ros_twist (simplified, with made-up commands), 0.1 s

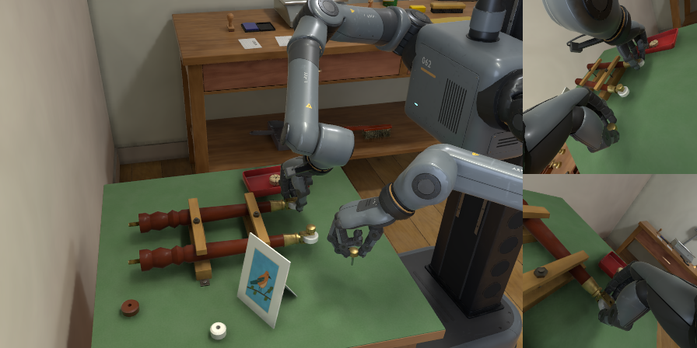R 488 29 750, 1 0 -100, 12 -99 0, 25, tips 16 23 124, 25 65 125, 6 65 125, -13 42 57. L 455 252 786, 0 0 -100, -80 61 0, 11, tips 17 -32 123, 25 -60 124, 6 -60 124, -14 -43 56. Base. Camera 844 870 1422, -26 -79 -55, -95 31 0

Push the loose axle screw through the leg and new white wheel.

right_twist: {linear: {x: 0.002, y: 0.001, z: 0.004}, angular: {x: 0.00, y: 0.00, z: 0.00}}
right_gripper: {position: 0.027}
right_thumb: {thumb_x: 0.004, thumb_y: -0.010, thumb_z: 0.001}
right_index: {index_x: 0.000, index_y: 0.018, index_z: 0.002}
right_middle: {middle_x: 0.000, middle_y: 0.017, middle_z: 0.001}
right_ring: {ring_x: 0.000, ring_y: 0.000, ring_z: 0.000}
left_twist: {linear: {x: 0.000, y: 0.000, z: 0.000}, angular: {x: 0.00, y: 0.00, z: 0.00}}
left_gripper: {position: 0.000}
left_thumb: {thumb_x: 0.000, thumb_y: 0.000, thumb_z: 0.000}
left_index: {index_x: 0.000, index_y: 0.000, index_z: 0.000}
left_middle: {middle_x: 0.000, middle_y: 0.000, middle_z: 0.000}
left_ring: {ring_x: 0.000, ring_y: 0.000, ring_z: 0.000}
cmd_vel: {linear: {x: 0.000, y: 0.000}, angular: {z: 0.00}}
